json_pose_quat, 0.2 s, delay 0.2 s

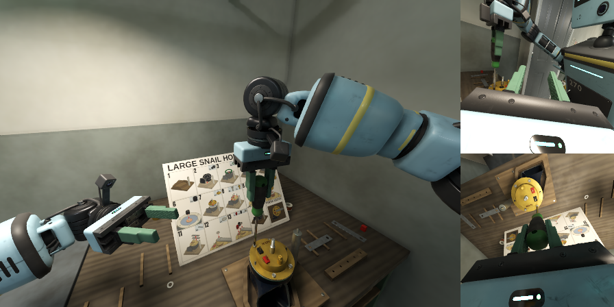R 541 -66 255, 1 1 -100, -33 94 1, 32. L 454 124 247, -30 -93 20, -95 30 0, 46. Base. Camera 218 0 470, 94 0 -34, 0 -100 0
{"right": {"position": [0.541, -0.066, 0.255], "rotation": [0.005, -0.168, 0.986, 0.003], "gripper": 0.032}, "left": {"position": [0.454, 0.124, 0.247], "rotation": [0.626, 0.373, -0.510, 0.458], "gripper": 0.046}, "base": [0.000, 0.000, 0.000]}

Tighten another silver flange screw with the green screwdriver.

{"right": {"position": [0.541, -0.066, 0.250], "rotation": [0.002, 0.142, 0.990, 0.004], "gripper": 0.000}, "left": {"position": [0.455, 0.124, 0.248]}}
